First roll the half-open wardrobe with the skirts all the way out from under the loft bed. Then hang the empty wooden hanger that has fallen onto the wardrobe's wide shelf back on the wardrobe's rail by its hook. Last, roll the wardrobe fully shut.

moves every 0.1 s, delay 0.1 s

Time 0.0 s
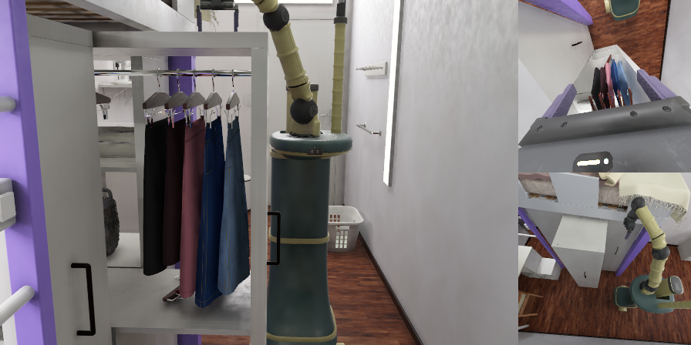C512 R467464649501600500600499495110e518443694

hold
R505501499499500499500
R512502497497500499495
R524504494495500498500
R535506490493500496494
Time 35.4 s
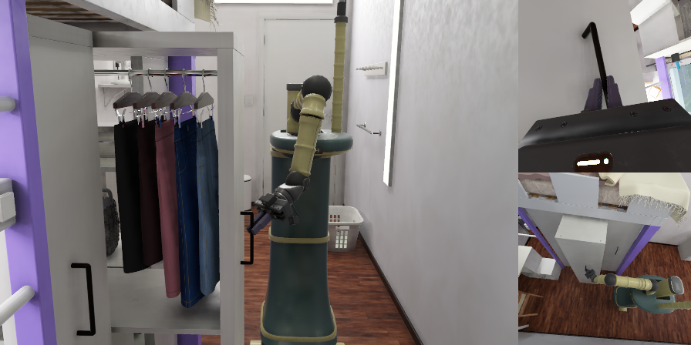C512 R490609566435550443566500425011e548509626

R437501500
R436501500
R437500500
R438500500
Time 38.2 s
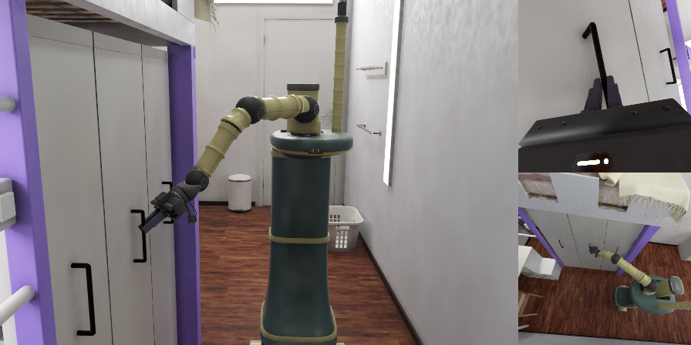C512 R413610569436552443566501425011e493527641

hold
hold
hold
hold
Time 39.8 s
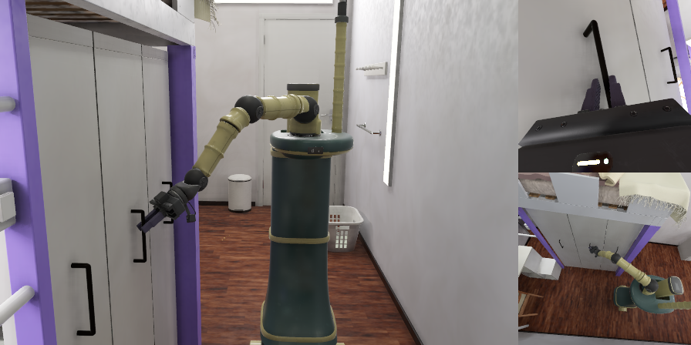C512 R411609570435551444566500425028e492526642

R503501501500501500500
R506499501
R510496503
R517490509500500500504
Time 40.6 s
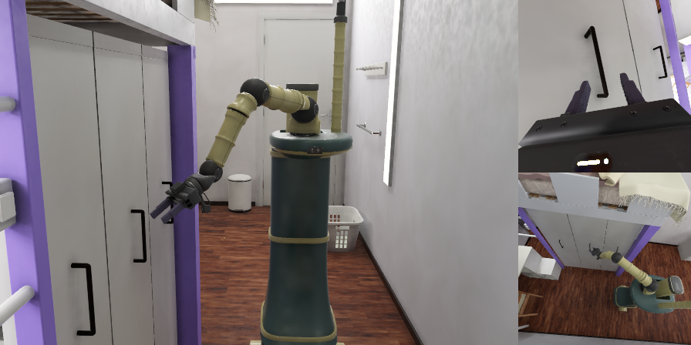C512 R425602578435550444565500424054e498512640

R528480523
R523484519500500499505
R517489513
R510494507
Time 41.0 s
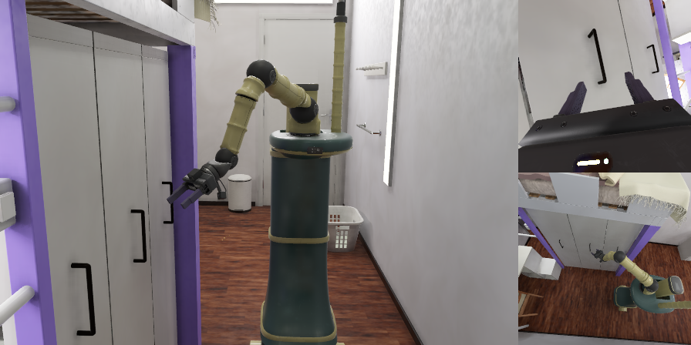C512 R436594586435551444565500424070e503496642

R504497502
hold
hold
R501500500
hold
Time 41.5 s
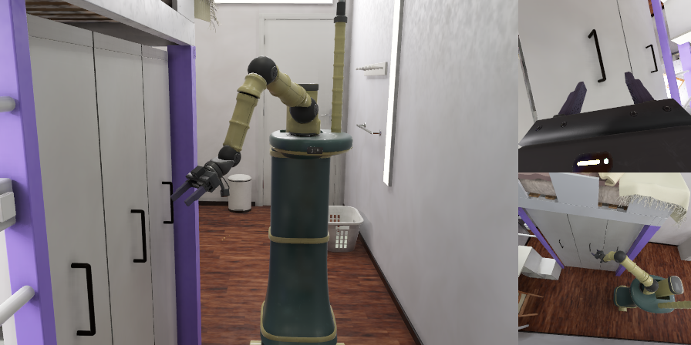C512 R438593588435551444565500424070e504494642

hold
hold
hold
hold
hold
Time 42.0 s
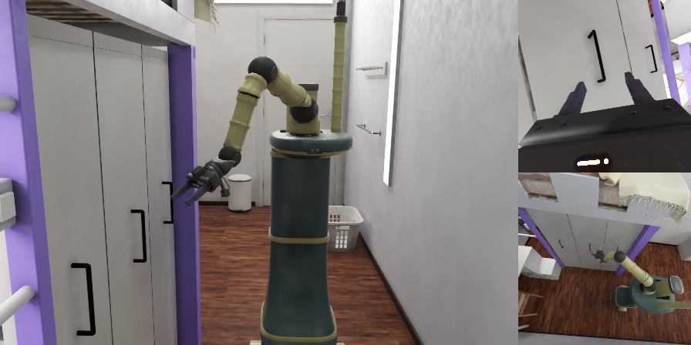C512 R439593588435551444565500424070e504494642

hold
R500499501
hold
hold
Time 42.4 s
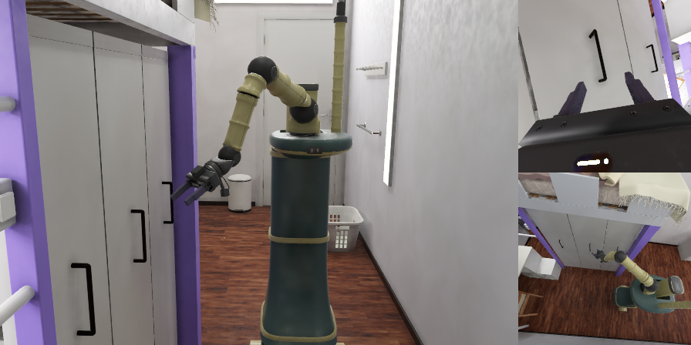C512 R438593589435551444565500424070e504494643

hold
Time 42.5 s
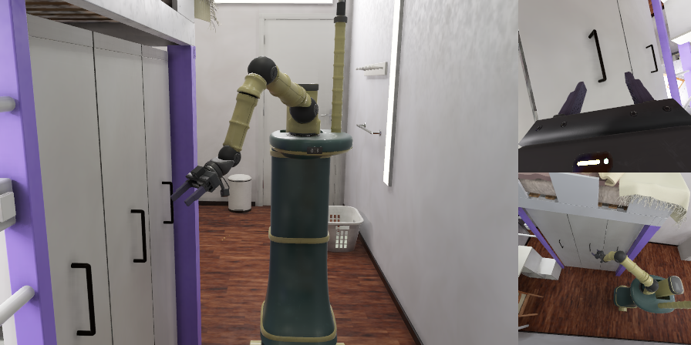C512 R438593588435551444565500424070e504494643

hold
hold
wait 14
R500499501
R499500500
done
